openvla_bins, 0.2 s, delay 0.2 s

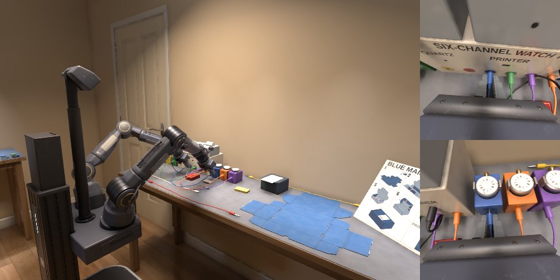R 16 212 1551, 40 67 63, 77 12 -63, 13. L -158 183 1697, 41 66 63, 76 13 -63, 12. Base. Camera 560, 1 -98 -20

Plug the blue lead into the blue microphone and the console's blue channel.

128 128 128 128 128 128 0 128 128 128 128 128 128 1 128 128 128
